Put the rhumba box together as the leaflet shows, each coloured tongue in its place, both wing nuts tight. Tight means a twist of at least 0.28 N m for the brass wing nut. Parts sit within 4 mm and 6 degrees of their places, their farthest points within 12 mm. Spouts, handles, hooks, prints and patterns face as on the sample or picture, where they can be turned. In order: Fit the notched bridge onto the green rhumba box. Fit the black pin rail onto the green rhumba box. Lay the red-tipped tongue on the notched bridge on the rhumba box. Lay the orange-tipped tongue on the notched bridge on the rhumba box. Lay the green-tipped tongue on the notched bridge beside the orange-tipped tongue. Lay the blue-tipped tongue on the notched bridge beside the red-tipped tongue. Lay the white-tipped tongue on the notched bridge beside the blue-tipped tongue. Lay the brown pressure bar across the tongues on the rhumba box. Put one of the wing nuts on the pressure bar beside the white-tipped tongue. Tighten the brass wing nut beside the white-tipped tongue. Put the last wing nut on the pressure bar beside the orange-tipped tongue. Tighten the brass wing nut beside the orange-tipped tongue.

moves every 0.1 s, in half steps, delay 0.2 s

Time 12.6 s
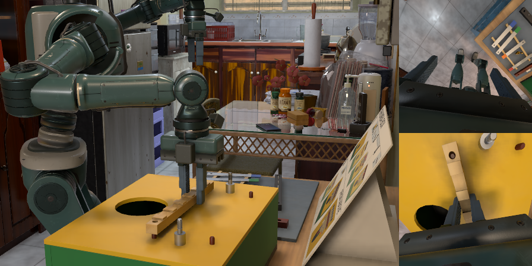C513 R496591492501600500594499467019e421537491 L493542674501600499523499403110e452500736

R498528498
R498520498
R498514498
R498512498
hold
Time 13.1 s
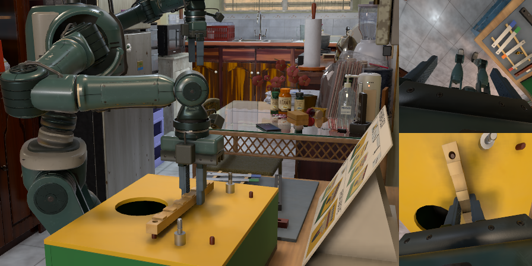C513 R496591492501600501594499467019e421537491 L494542674501600499523499403110e452500736

hold
R498506498e502506502
R498500498
hold
R498500500500502502500
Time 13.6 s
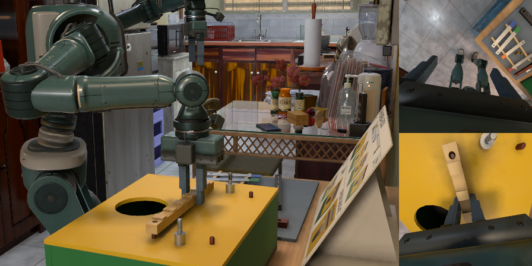C513 R496591492500600501594500466019e421538491 L494541674501600499523499403110e452500736

hold
hold
R500500498502500500500
R500500500504500498500
R500500500506500498500
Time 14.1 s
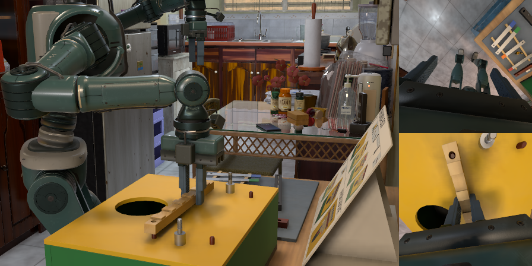C513 R495591493500600501594501465019e421538491 L494541674501600499523499403110e452499736

R500500500508500497510
R500500500508502497508
hold
R500502500502500500500
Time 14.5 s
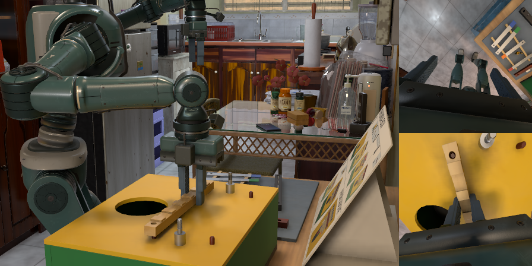C513 R495591492501600504594501466028e420538492 L494541674501600499523499403110e452499736

hold
hold
R500482502
R502460506
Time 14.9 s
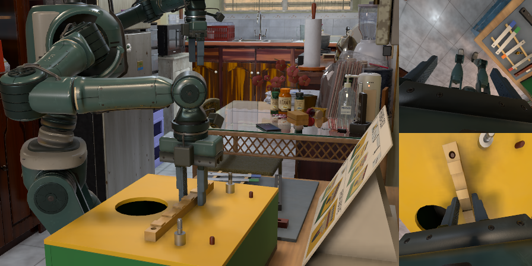C513 R495591492501600506594501465027e420538492 L494542674501600499523499403110e452500736

R514438525e520496496
R526428550500498500509e538494495
R543444581498496500500
R552470602498494500500
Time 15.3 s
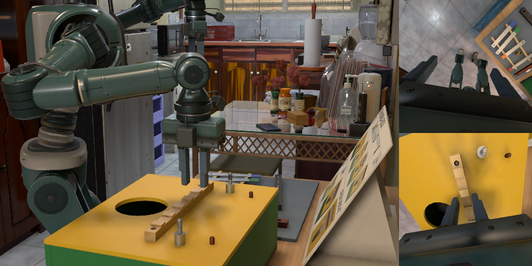C513 R497581496501600506594501465027e422538491 L494542674501600499523499403110e452500736

R557490614498492500500
R559506616498492500500
R559516614500492500500
R559522614500492500500
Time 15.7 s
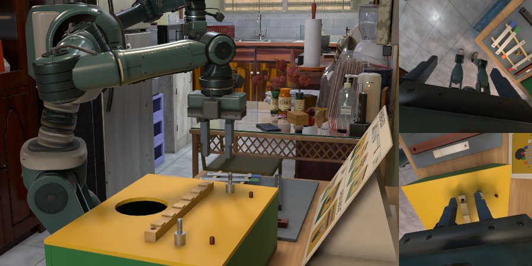C513 R511576522501600503596500471036e442527490 L494542674501600499523499403110e452500736

R557526614500492500500
R557532614500492498500
R557534612498492498500e612456565
R559536610498492500500
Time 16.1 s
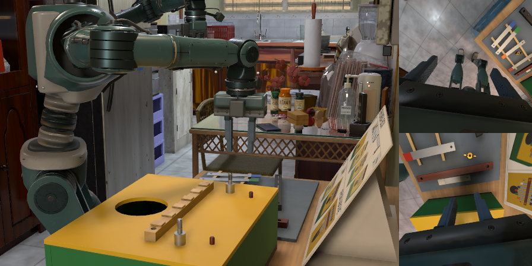C513 R522580544500600503597501476036e461519495 L494542674501600499523499403110e452500736

R559538612500492498500
R557544612500492498500
R557544610500492498500
R557546606500492498500
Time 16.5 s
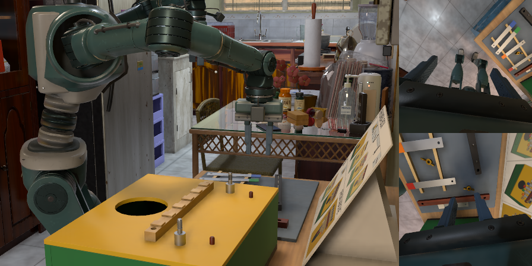C513 R536590571499600501599501483036e490512517 L494542674501600499523499403110e452500735

R552548600
R547546587500496500500e546526599
R535536561
R523526536
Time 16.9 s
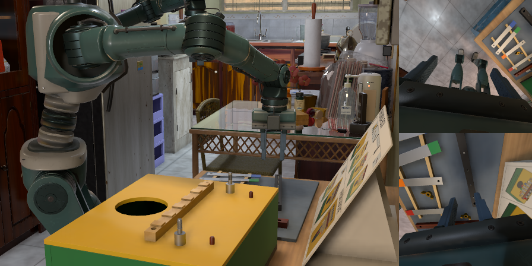C513 R547600593499600500599501487036e504517540 L494542674501600499523499403110e452500736

R511514515
R504506504
hold
hold
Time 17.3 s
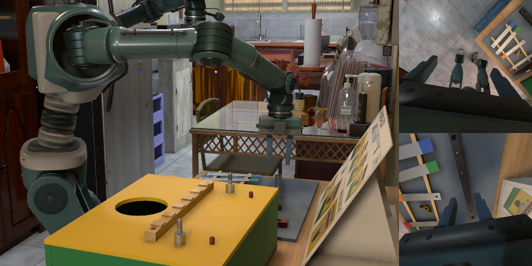C513 R550604598499600500599501488036e506519546 L494542674501600499523499403110e452500735

R500520498
R500546498500502498500
R502570500
R502580500
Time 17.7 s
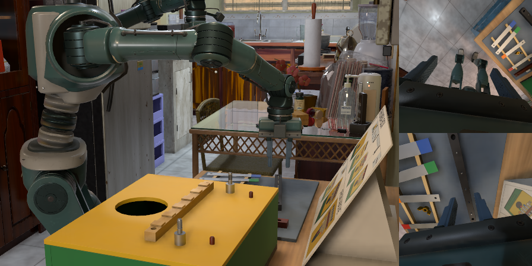C513 R550609598500600500599500487036e506522546 L494542674501600499523499403110e452500736

R500570500
R500546500
R500522500
hold
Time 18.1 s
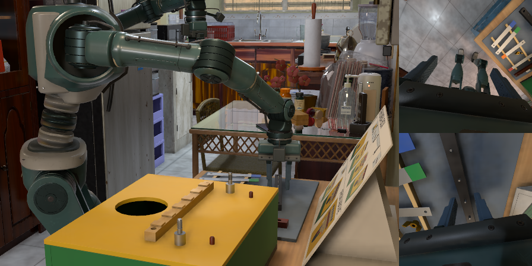C513 R550622598499600500599501487036e507529550 L494542674501600499523499403110e452500736

hold
R500498500500500500475
hold
hold
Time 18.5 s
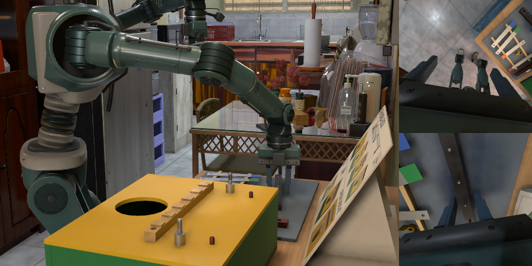C513 R550624598500600500599500487036e507531550 L494542674501600499523499403110e452500736

hold
hold
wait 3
R500480498
R500454496
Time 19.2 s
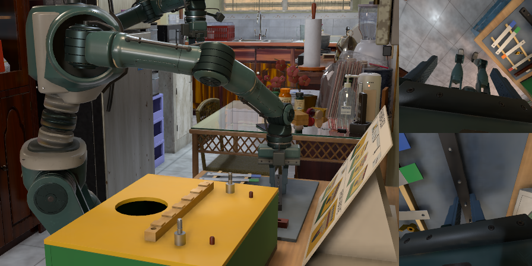C513 R550624598500600500599500487019e507531550 L494542674501600499523499403110e452500736

R494426480
R489408459e485438443 Le500500500
R482406431500502500500
R475414410500504502500
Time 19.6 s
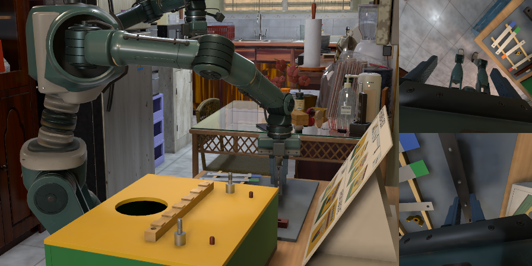C513 R549612595500600500599500487019e505521542 L494542674501600499523499403110e452500736

R469428394500506502500
R467438384500508502500
R466446378498508502500
R466454378498506502500
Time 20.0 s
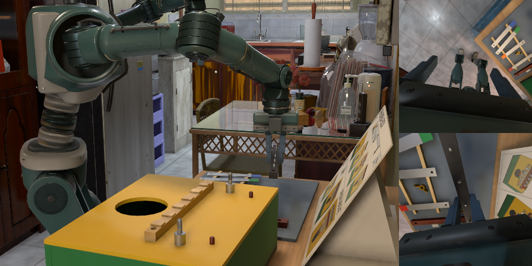C513 R543594575500600501599500483019e493513520 L494542674501600499523499403110e452500736

R466460376500506500500
R466464374500508500500
R464468374498508502500
R464472372498506502500
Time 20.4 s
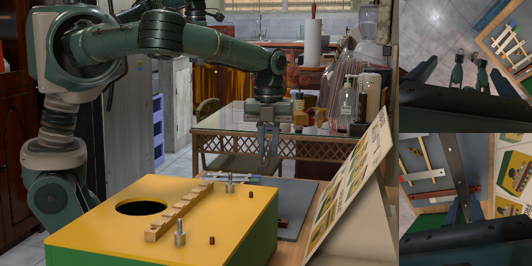C513 R537584551501600501598499479019e479513506 L494542674501600499523499403110e452500736

R466478370498506500500
R466482370498508500500
R464486370500508502500
R464492370498506502500
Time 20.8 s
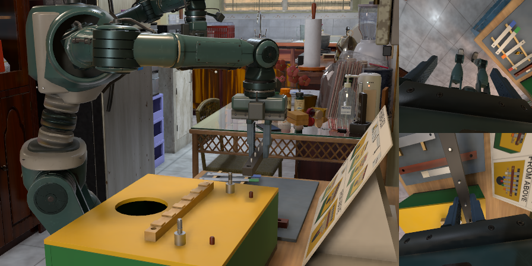C513 R529578524501600500597499474019e460519494 L494542674501600499523499403110e452500736

R464500370498506500500e447528490
R466508372498506500500e459526493
R469526384e470520496
R472540402498502500500e482512497
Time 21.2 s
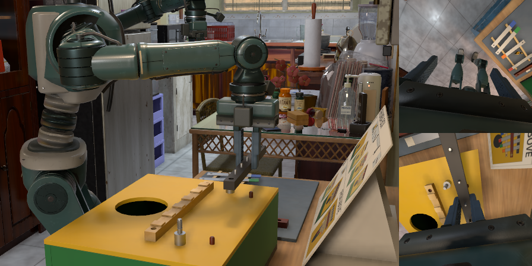C513 R521576495500600500595500469019e446526490 L494542674501600499523499403110e452500736

R483542435e492506499
R494538470e498502500
R497522490
R500506498
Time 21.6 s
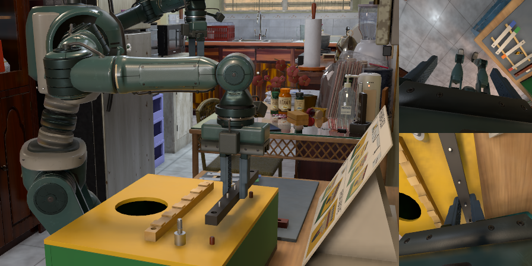C513 R515584475500600500594500467019e441529490 L494542674501600499523499403110e452500736

hold
hold
hold
R500504502
R500508502500502500500
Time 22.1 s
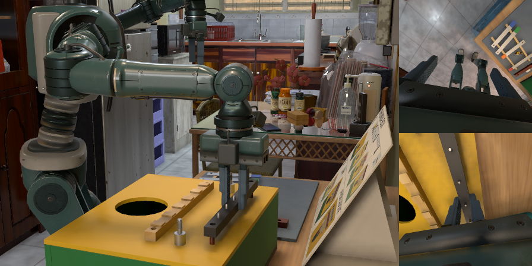C513 R514587473500600500594500467019e441529490 L494542674501600499523499403110e452500736

R500508502
R500508500
R500510500
R500510500
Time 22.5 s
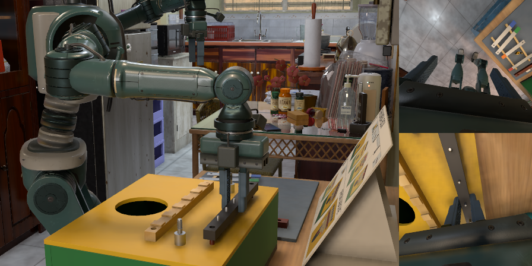C513 R514588474500600500594500466019e441529490 L494542674501600499523499403110e452500736

R500510500
R500512500
R500512500
R500512500
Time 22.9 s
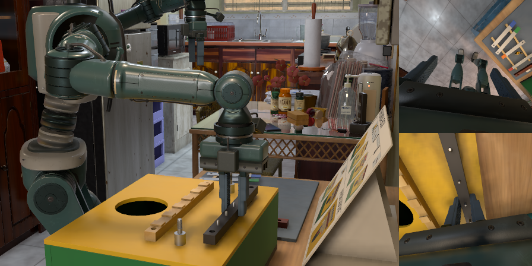C513 R514590474500600500594500466019e441529490 L494542674501600499523499403110e452500735

hold
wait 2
R500500500
hold
hold
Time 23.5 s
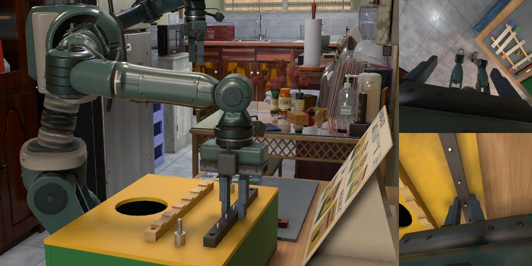C513 R514591474500600500594500466019e441529490 L494542674501600499523499403110e452500736

hold
R500502500500500500510
R500506500500500500508
R500506500
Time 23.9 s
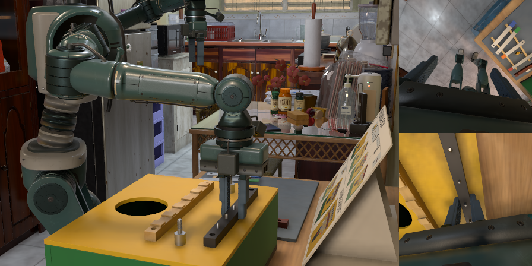C513 R514591474500600500594500466019e441529490 L494542674501600499523499403110e452500736

hold
R500494500
R500478500
R498452506500502500500
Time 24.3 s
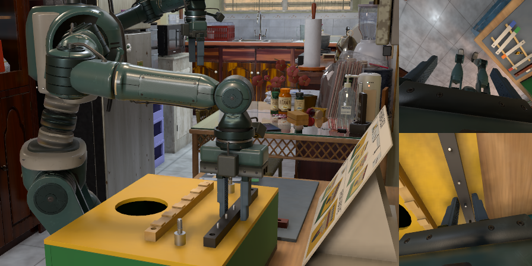C513 R514592474500600500594500466027e442529490 L494542674501600499523499403110e452500736

R500426520500508500500
R497416542500516500513
R494428577502530500500
R492454603500542500500e496508500
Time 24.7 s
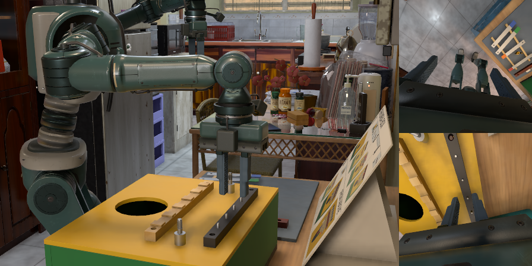C513 R514577478501600500592499460030e440528490 L494542674501600499523499403110e452500736

R491484615500548502500e498506500
R491508619502552502500e508500501
R492524623502554502500e512496501
R493534619500554500500e522490502
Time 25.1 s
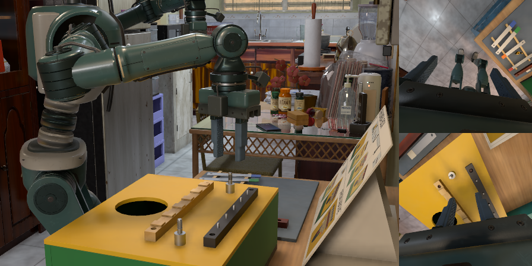C513 R512571499501600499576499435040e439529490 L494542674501600499523499403110e452500735

R491542617502554500500
R491548617502554500500
R493554615502554500500
R493558613502554500500
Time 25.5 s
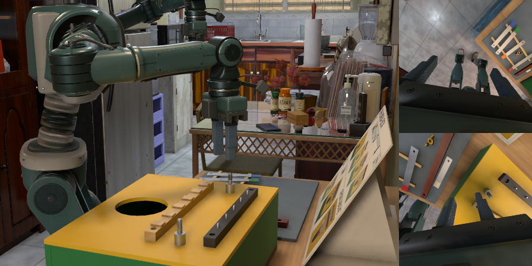C513 R511580528501600499538499408040e446526490 L494542674501600499523499403110e452500735

R491562609502554500500
R491566607502554500500
R493570607502552500500
R494572601502544500500
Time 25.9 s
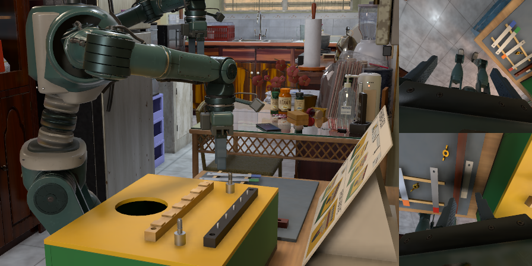C513 R509593553501600499498499400040e464520496 L494542674501600499523499403110e452500735

R493574589502532500500
R494568571502520500500
R496554546502510500500
R498536524e528508526
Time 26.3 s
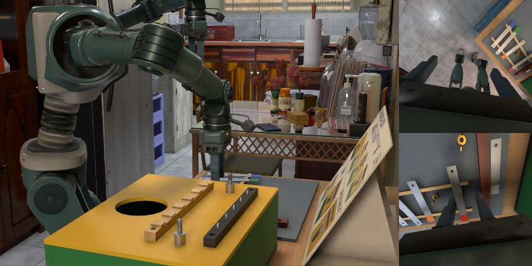C513 R508606570500600500474500403040e480520506 L494542674501600499523499403110e452500735

hold
hold
R500502500
R500502500
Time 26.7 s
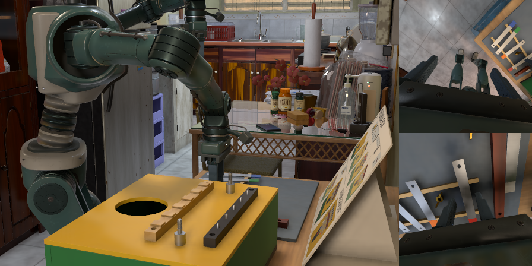C513 R507613575500600501471501404040e487522512 L494542674501600499523499403110e452500735

R500508500
R500526500
R498540500
R498542500e504526506
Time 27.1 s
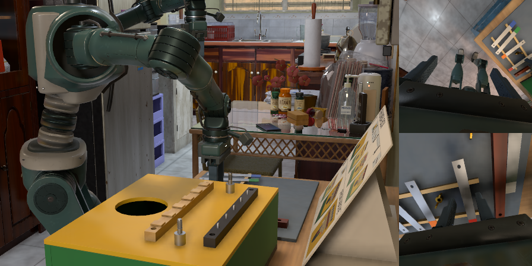C513 R508614575500600501471501404040e487522512 L494542674501600499523499403110e452500736

R500532500e500530504
R500516500e500518504
R500504500
R500500500
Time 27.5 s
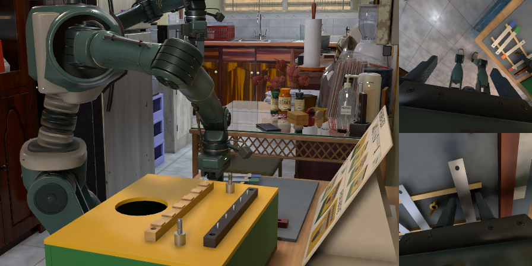C513 R507622575500600500471500404040e488528514 L494542674501600499523499403110e452500736

R500500498500500502475
hold
hold
hold
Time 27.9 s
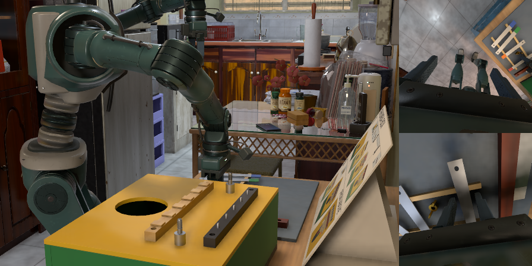C513 R507622575499600501471500404034e488528514 L494542674501600499523499403110e452500736

hold
hold
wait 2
R500480500
R500454498
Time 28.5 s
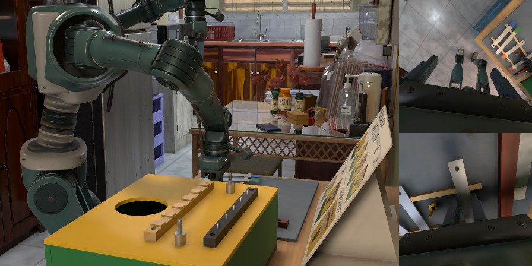C513 R507622575499600501471500404023e488528514 L494542674501600499523499403110e452500736

R499424484
R497404466
R495400440500502500500
R493406414
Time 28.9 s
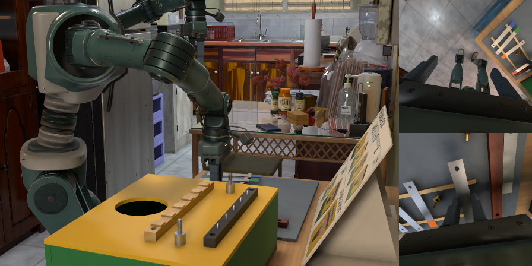C513 R507607571500600501471501404023e481522507 L494542674501600499523499403110e452500736

R492418398
R491430388498502500500
R492440380
R492448376500502502500
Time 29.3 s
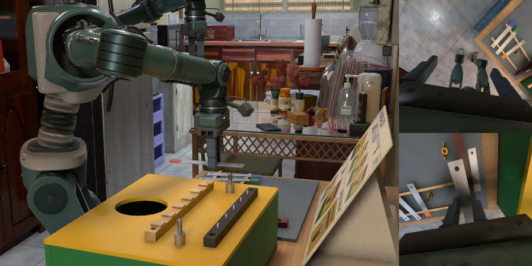C513 R506590553501600501471501404023e464521496 L494542674501600499523499403110e452500736

R492456372500504502500e406532483
R492464370e423532492
R491472368498502500500e436526497
R491478366e450518500
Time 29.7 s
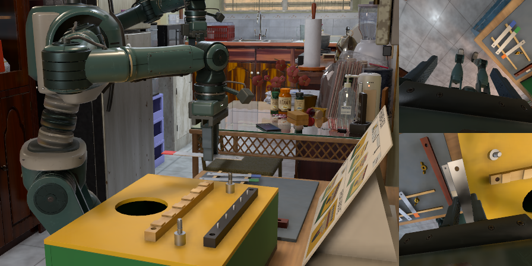C513 R504579526500600501468501405023e440526490 L494542674501600499523499403110e452500736

R491490364498502500500e460512501
R491502366498504500500e474510502
R492522380
R492540398
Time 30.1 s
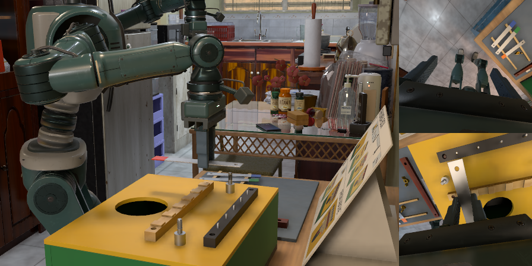C513 R501575497501600501467501406023e428531489 L494542674501600499523499403110e452500736

R495546434
R497542468
R501524490
R502508498
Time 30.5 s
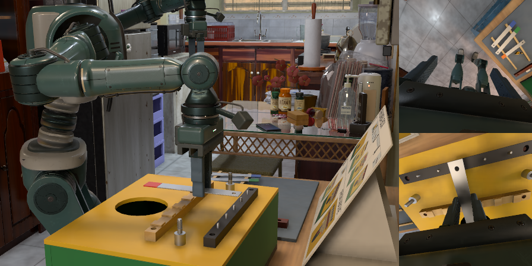C513 R500583479500600500466501406023e426531490 L494542674501600499523499403110e452500736

hold
hold
hold
R500504498
R500508498
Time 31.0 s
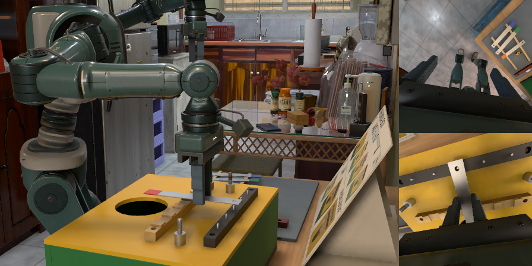C513 R500585479500600500466500406023e426531490 L494542674501600499523499403110e452500736

R500508500
R500508500
R500508500
R500508500e500510502
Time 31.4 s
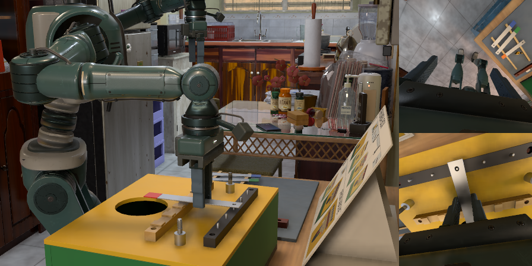C513 R500587478500600500466500406023e426531490 L494542674501600499523499403110e452500736

R500508500e500506500
R500508500
hold
hold
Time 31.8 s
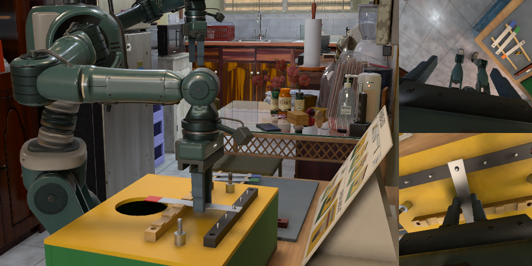C513 R500589478500600500466500406023e426531490 L494542674501600499523499403110e452500736

hold
R500500500
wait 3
R500500500500500500510
R500500500500500500508
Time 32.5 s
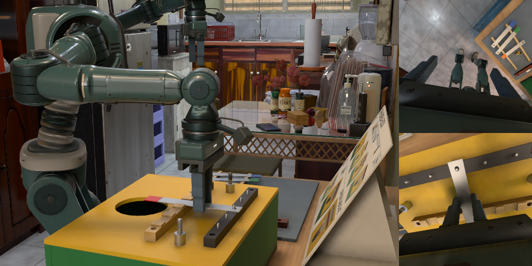C513 R500589478500600500466500406023e426531490 L494542674501600499523499403110e452500735

hold
hold
hold
R500486502
R501468508
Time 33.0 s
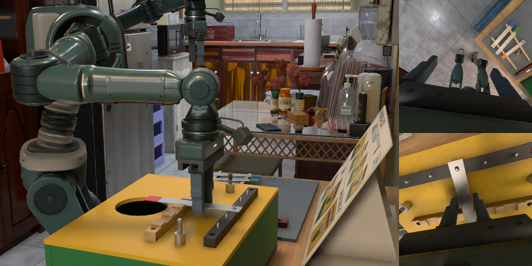C513 R500589478500600500466500406031e426531490 L494542674501600499523499403110e452500735

R503456536
R508456572500500500505
R512470603e514498499
R516490623500498502500e524500498
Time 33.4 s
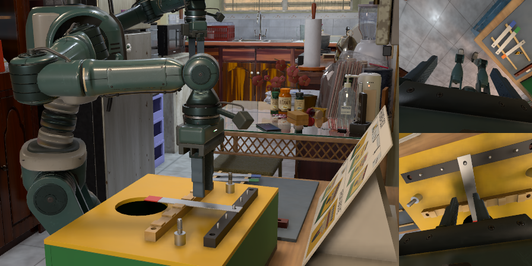C513 R501580487501600500466500406032e426530489 L494542674501600499523499403110e452500735

R516506629e538496499
R517516631
R517522631
R515528631502498500500
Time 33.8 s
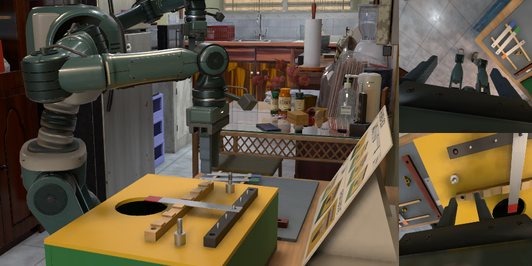C513 R505580515500600499467499405036e435529489 L494541674501600499523499403110e452500735

R514530629
R517532631
R516536629
R516538629
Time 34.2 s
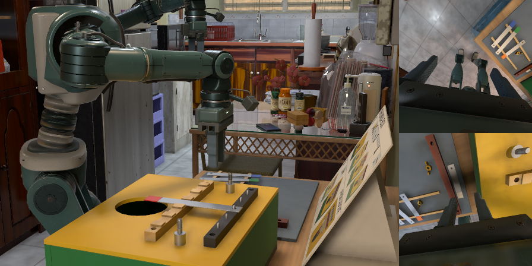C513 R508587543500600500468500405036e454523492 L494542674501600499523499403110e452500735

R516540627500498500500e622480570
R516544627e619482583
R516546625e608498594
R516550623e597512605
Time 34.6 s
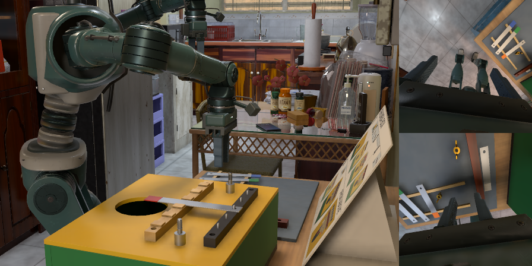C513 R511596572500600499469499405036e481519507 L494541674501600499523499403110e452500735

R515554613e581522604
R514556603e562526599
R510550575
R506538544
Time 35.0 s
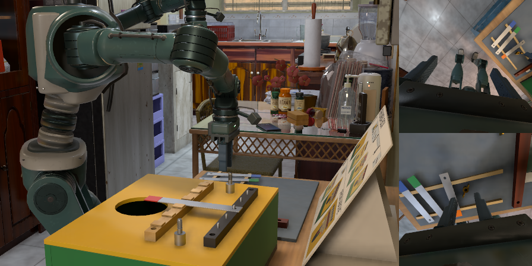C513 R514607596499600499469499405036e500523530 L494542674501600499523499403110e452500735

R505522518
R502508504502498500500
hold
R500500500
